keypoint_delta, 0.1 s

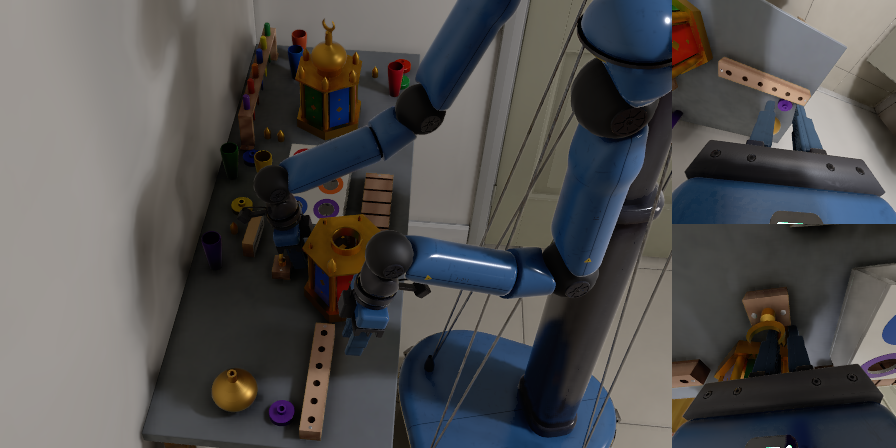R -79 1374 1175, 20 98 -1, 4 0 100, 16. L 27 1217 855, -24 97 -4, 10 -2 -99, 27. Base. Camera 1404, 0 73 68, 100 0 0

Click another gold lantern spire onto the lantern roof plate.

R497468503501499514502499483 L500500500 B500500500
